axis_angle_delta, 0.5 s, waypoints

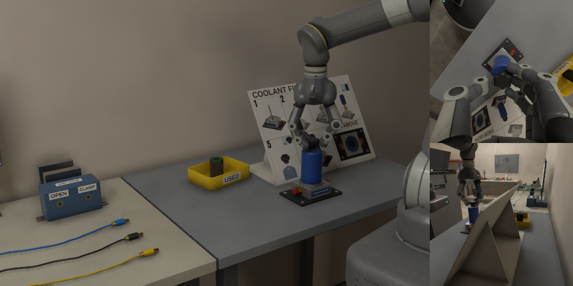R 510 -197 168, 0 -1 -100, 85 53 0, 35, tips 0 -28 176, 30 19 177, 0 30 179, -30 19 176. Camera -318 885 607, 72 -62 -31, -66 -75 -3

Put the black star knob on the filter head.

position: -0.1 0.2 -0.1; rotation: 0.00 -0.01 -1.00 60.0; gripper: 2.0; thumb: 0.0 0.9 -0.2; index: 0.0 0.0 0.0; middle: 0.0 -1.4 -0.3; ring: 0.0 0.0 0.0
